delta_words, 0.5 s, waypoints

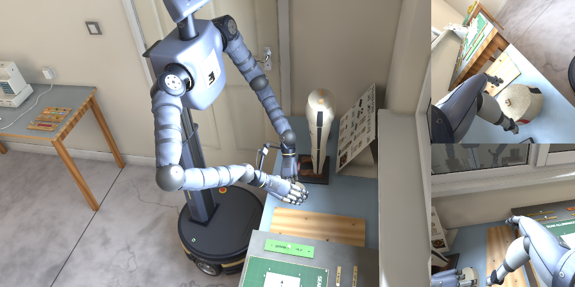R 121 1184 985, 43 76 48, 75 0 -67, 96, tips 15 -23 117, 21 117 118, 4 117 119, -13 117 115, -28 114 95. L 137 1400 1183, 17 99 -4, 28 0 96, 96, tips 15 12 123, 24 -106 124, 6 -107 125, -10 -40 66, -22 -39 59. Base. Camera 1477, -10 68 73, 99 15 0

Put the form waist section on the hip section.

R right 1 cw 1t500500500i500500500m500500500r500499500l500500500 L right 6 down 38 near 3 close 15t500489501i500507501m500513500r500500500l500500499 B500500500
